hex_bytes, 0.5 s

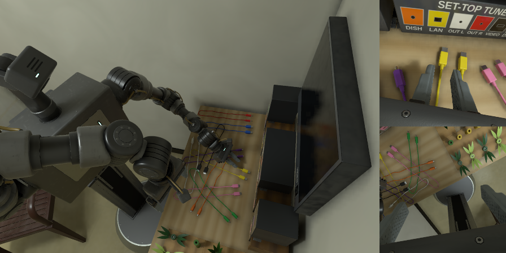R -135 617 223, 0 100 0, -56 0 -83, 110. L 102 1033 502, 66 66 -37, -49 -1 -87, 25. Base. Camera 1084, -11 80 59, 99 13 0

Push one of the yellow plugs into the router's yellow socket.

8008008008008008000008037F2922800800800C4C800800800
